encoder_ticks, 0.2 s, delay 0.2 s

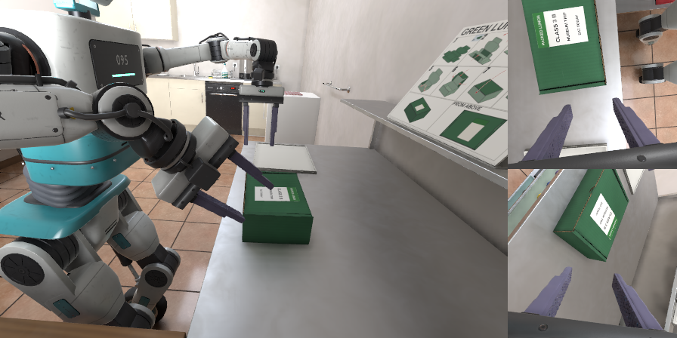R joints 76 83 -84 133 69 -38 -61, 467 -210 167, 59 46 -66, 61 28 75, 70. L joints 105 38 -100 98 104 -84 -29, 471 147 171, 1 -8 -100, -100 -4 0, 70. Torso joints 329. Camera 479 -612 398, -2 92 -39, 100 5 5
2915,2992,1093,3560,2830,1613,1349,70,3240,2479,913,3166,3227,1097,1723,70,329

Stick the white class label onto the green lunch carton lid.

done
